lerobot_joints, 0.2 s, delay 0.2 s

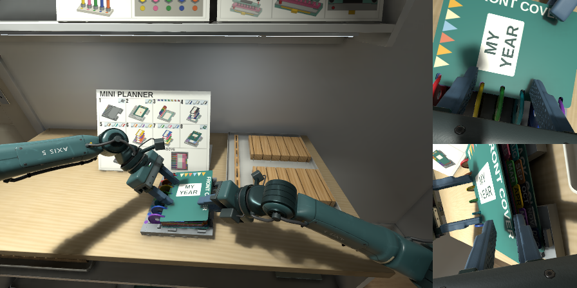R joints 35 40 -55 124 -136 52 86, 432 -16 73, 45 67 -58, -9 -61 -78, 23. L joints 90 38 -105 86 -55 55 -67, 496 84 65, -9 -59 -80, -99 16 -1, 64. Torso joints 345. Base. Head -6 35. Camera 116 -9 490, 81 -9 -57, -11 -99 0
{"right_j1.pos": 35.1, "right_j2.pos": 39.9, "right_j3.pos": -54.6, "right_j4.pos": 123.8, "right_j5.pos": -136.5, "right_j6.pos": 52.0, "right_j7.pos": 86.2, "right_grip.pos": 21, "left_j1.pos": 89.6, "left_j2.pos": 38.3, "left_j3.pos": -105.3, "left_j4.pos": 86.0, "left_j5.pos": -54.8, "left_j6.pos": 54.8, "left_j7.pos": -67.4, "left_grip.pos": 58, "t1.pos": 345.1, "forward.pos": 0.0, "left.pos": 0.0, "turn_left.pos": 0.0, "pan.pos": -6.0, "tilt.pos": 35.1}

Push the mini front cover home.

{"right_j1.pos": 35.5, "right_j2.pos": 43.3, "right_j3.pos": -53.4, "right_j4.pos": 125.7, "right_j5.pos": -133.6, "right_j6.pos": 53.0, "right_j7.pos": 85.3, "right_grip.pos": 21, "left_j1.pos": 89.3, "left_j2.pos": 38.0, "left_j3.pos": -105.7, "left_j4.pos": 85.8, "left_j5.pos": -55.2, "left_j6.pos": 54.5, "left_j7.pos": -67.4, "left_grip.pos": 58, "t1.pos": 344.9, "forward.pos": 0.0, "left.pos": -0.1, "turn_left.pos": 0.0, "pan.pos": -5.9, "tilt.pos": 35.1}
